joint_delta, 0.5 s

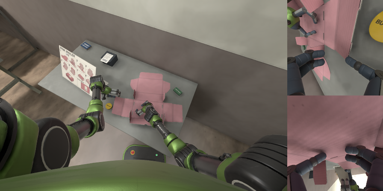R joints -36 0 67 -45 -28 -68, 474 78 8, 24 57 -78, -88 47 7, 41, tips 0 -28 128, 12 29 127, -12 30 130. L joints 18 19 59 4 -79 -110, 538 266 62, -1 -69 -72, 2 72 -69, 46, tips 0 32 129, 12 -31 130, -12 -31 130. Torso joints 784. Base. Camera 94 8 971, 46 4 -89, 9 -100 0

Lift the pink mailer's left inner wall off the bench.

R502503481480510520504t500497502i500501503m500499500 L446452690504359562497t500497500i500500500m500500500 T499 B500500500
